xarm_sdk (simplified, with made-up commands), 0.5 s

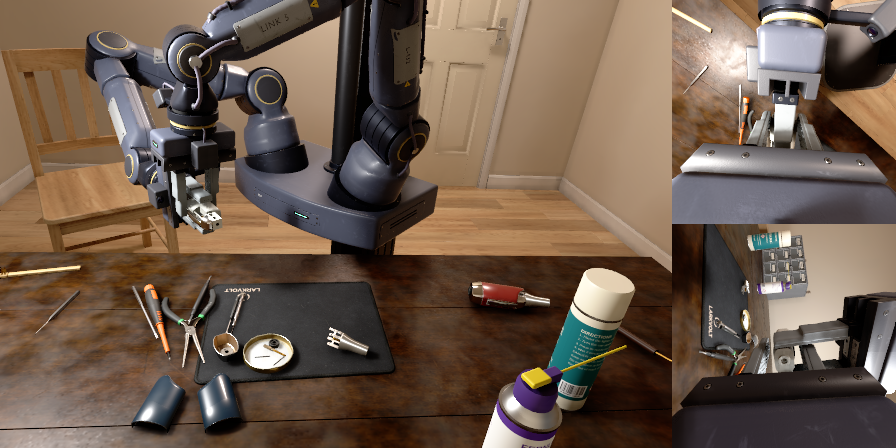R 480 139 128, 18 98 0, 1 -1 100, 42. L 476 113 132, 2 -6 -100, -98 18 -3, 37. Camera 842 681 454, -69 -55 -47, -64 76 6
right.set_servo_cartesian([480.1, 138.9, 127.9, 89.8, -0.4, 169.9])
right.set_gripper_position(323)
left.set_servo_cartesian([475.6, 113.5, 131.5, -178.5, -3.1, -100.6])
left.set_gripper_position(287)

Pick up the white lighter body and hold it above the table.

right.set_servo_cartesian([480.1, 138.5, 128.1, 89.8, -0.4, 169.9])
right.set_gripper_position(4)
left.set_servo_cartesian([475.7, 113.4, 131.7, -178.5, -2.9, -100.4])
left.set_gripper_position(0)
